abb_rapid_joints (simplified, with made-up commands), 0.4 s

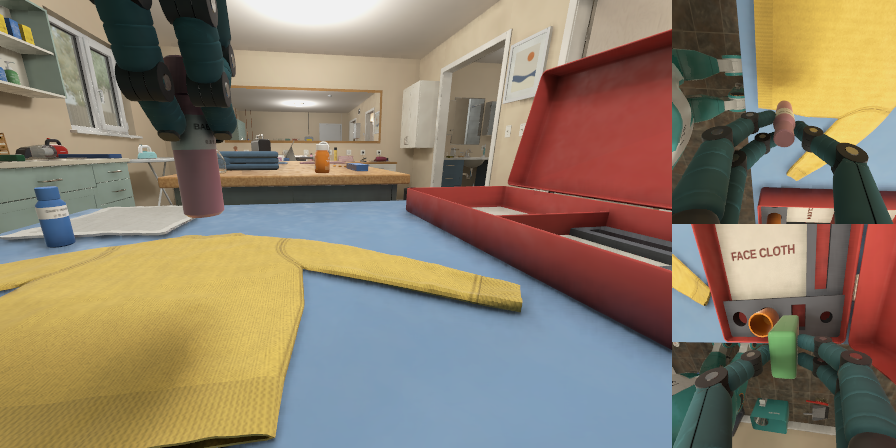R joints 87 130 -57 112 -54 87 -80, 344 -460 185, -1 16 -99, 0 -99 -16, 25, tips 0 -21 145, 12 21 146, -12 21 146. L joints 134 54 -76 121 -66 87 97, 360 40 169, 0 0 -100, 100 0 0, 10, tips 0 17 145, 12 -16 146, -12 -4 145. Torso joints 375. Base. Head -8 15. Camera 187 -13 146, 96 -14 -26, -14 -99 0
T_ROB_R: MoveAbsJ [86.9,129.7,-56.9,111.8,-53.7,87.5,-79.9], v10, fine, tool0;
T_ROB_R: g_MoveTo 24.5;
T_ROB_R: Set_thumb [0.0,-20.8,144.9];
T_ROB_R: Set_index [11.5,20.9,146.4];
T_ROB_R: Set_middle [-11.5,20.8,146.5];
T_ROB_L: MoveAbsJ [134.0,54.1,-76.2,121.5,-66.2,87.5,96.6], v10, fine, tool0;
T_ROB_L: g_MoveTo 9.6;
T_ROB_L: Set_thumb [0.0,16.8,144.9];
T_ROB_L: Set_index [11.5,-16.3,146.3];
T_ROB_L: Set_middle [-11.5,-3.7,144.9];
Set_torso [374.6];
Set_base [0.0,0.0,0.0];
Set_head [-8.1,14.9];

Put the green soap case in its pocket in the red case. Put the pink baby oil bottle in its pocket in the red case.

T_ROB_R: MoveAbsJ [85.0,129.6,-61.6,113.1,-55.5,81.3,-82.1], v100, fine, tool0;
T_ROB_R: g_MoveTo 10.1;
T_ROB_R: Set_thumb [0.0,-13.1,142.7];
T_ROB_R: Set_index [11.5,14.0,144.4];
T_ROB_R: Set_middle [-11.5,13.8,144.4];
T_ROB_L: g_MoveTo 0.0;
T_ROB_L: Set_thumb [0.0,9.6,142.3];
T_ROB_L: Set_index [11.5,-4.7,141.7];
T_ROB_L: Set_middle [-11.5,-4.3,145.0];
